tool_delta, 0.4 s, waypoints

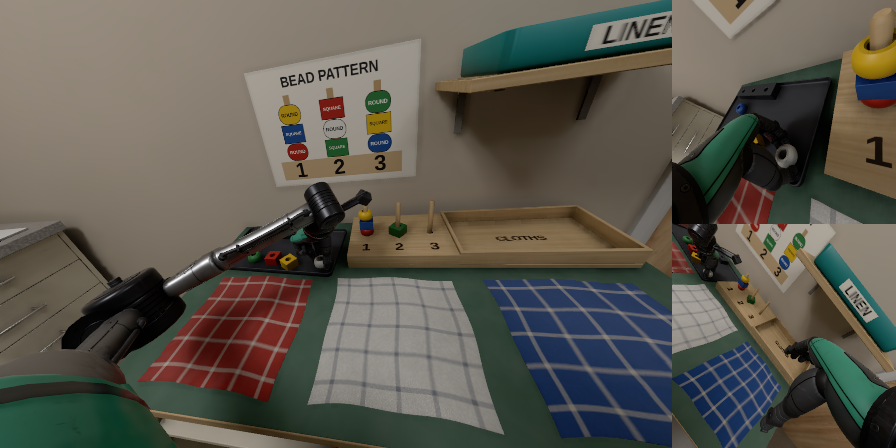R 365 115 149, 4 100 8, -20 -7 98, 96, tips 15 -12 123, 21 106 124, 4 106 125, -13 107 122, -28 104 102. L -88 358 442, 0 100 -1, 55 -1 -84, 30, tips 15 -24 124, 24 -69 125, 6 -70 125, -10 -42 57, -22 -41 52. Base. Head 32 17. Camera 380, -7 50 86, 99 14 0

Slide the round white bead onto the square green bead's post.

R500500500 L501501462500500503485t501492498i499504499m500503499r500499499l500499499
